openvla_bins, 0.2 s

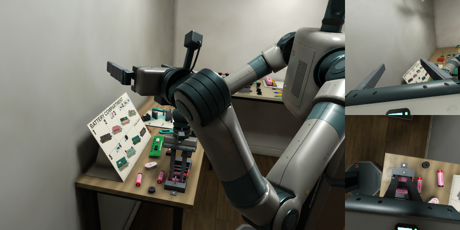R 18 248 1026, -9 97 21, -98 -13 18, 30. L -80 -112 603, -49 -33 81, 86 -5 50, 128. Camera 1556, 4 -90 -42

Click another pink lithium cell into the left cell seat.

128 128 129 152 131 125 59 128 128 128 128 128 128 255
